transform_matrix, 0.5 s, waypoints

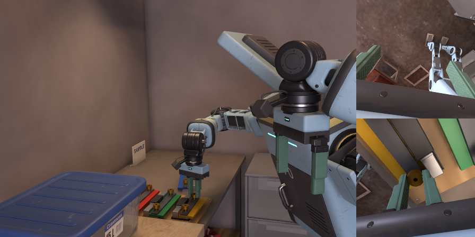R 328 -343 60, 0 -1 -100, 62 -78 1, 23. L 311 368 364, 0 1 -100, 0 -100 -1, 110. Base. Camera 653 941 589, -20 -96 -17, -98 21 -3
right matrix: 0.784 0.621 -0.002 0.328 0.621 -0.784 -0.011 -0.343 -0.008 0.007 -1.000 0.060; gripper: 0.023
left matrix: 1.000 0.000 -0.003 0.311 0.000 -1.000 0.006 0.368 -0.003 -0.006 -1.000 0.364; gripper: 0.110
base: 0.000 0.000 0.000

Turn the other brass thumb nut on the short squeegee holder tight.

right matrix: 0.910 -0.415 -0.002 0.329 -0.415 -0.910 -0.012 -0.344 0.003 0.012 -1.000 0.059; gripper: 0.017
left matrix: 1.000 0.000 0.002 0.311 0.000 -1.000 -0.001 0.368 0.002 0.001 -1.000 0.364
